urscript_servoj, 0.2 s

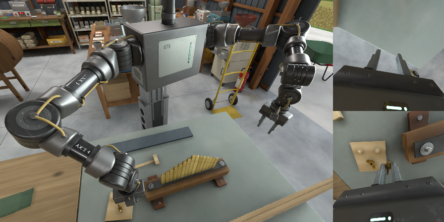R joints 84 58 -118 102 -58 -9 -28, 437 -432 72, 0 0 -100, 34 94 1, 16. L joints 103 28 -116 93 -69 10 64, 560 239 222, 0 -1 -100, -100 0 0, 44. Torso joints 851. Base. Camera 680 -451 769, -60 43 -67, 57 82 3
servoj([1.4744, 1.0134, -2.0565, 1.7847, -1.0183, -0.1641, -0.4883]) # right
rq_move(218) # right
servoj([1.7932, 0.4845, -2.0236, 1.6179, -1.2067, 0.1791, 1.1180]) # left
rq_move(154) # left
set_torso([0.851])
set_base([0.000, 0.000, 0.0000])

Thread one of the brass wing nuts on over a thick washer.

servoj([1.5382, 0.8954, -2.0122, 1.7573, -1.1023, -0.1140, -0.4540]) # right
rq_move(228) # right
set_base([0.000, 0.000, -0.0001])
